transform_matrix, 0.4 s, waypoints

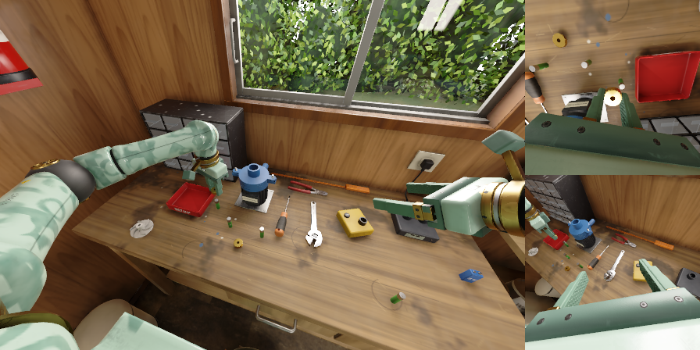R 436 -167 313, 58 52 -63, 67 -74 1, 91. L 490 308 134, 0 0 -100, 33 94 0, 27. Base. Head 17 41. Camera 129 25 576, 72 22 -66, 29 -96 0
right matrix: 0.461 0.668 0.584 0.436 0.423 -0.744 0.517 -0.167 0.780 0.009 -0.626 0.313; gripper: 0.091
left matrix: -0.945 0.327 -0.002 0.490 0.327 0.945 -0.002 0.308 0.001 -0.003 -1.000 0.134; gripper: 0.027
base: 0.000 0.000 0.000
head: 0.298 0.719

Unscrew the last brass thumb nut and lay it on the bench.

right matrix: 0.462 0.668 0.584 0.436 0.423 -0.745 0.516 -0.167 0.780 0.009 -0.626 0.313
left matrix: -0.392 0.920 -0.005 0.460 0.920 0.392 -0.005 0.316 -0.003 -0.006 -1.000 0.103; gripper: 0.017
